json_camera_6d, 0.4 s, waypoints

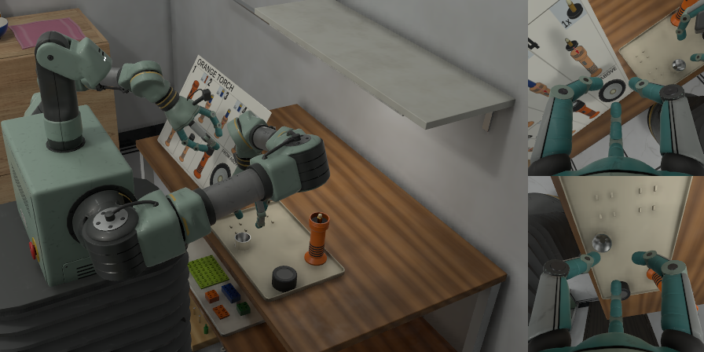R -25 94 1624, 5 82 58, 99 5 -15, 53, tips 0 -34 147, 30 17 146, -30 17 147. L -136 -90 1733, 64 62 46, 31 35 -88, 43, tips 0 30 147, 26 -15 146, -26 -15 147. Base. Camera 1079, 3 -83 -55
{"right": {"position": [-0.025, 0.094, 1.624], "rotation": [0.151, -0.576, 0.803, 0.987, 0.047, -0.153], "gripper": 0.053, "thumb": [0.000, -0.034, 0.147], "index": [0.030, 0.017, 0.146], "middle": [-0.030, 0.017, 0.147]}, "left": {"position": [-0.136, -0.090, 1.733], "rotation": [0.707, -0.707, -0.031, 0.310, 0.348, -0.885], "gripper": 0.043, "thumb": [0.000, 0.030, 0.147], "index": [0.026, -0.015, 0.146], "middle": [-0.026, -0.015, 0.147]}, "base": [0.000, 0.000, 0.000]}

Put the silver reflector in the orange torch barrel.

{"right": {"position": [-0.052, 0.117, 1.647], "rotation": [0.065, -0.549, 0.833, 0.997, 0.065, -0.035], "gripper": 0.053, "thumb": [0.000, -0.034, 0.147], "index": [0.030, 0.017, 0.146], "middle": [-0.030, 0.018, 0.146]}, "left": {"position": [-0.136, -0.090, 1.733], "rotation": [0.706, -0.707, -0.031, 0.309, 0.348, -0.885], "gripper": 0.044, "thumb": [0.000, 0.029, 0.147], "index": [0.025, -0.015, 0.146], "middle": [-0.026, -0.016, 0.147]}, "base": [0.000, 0.000, 0.000]}
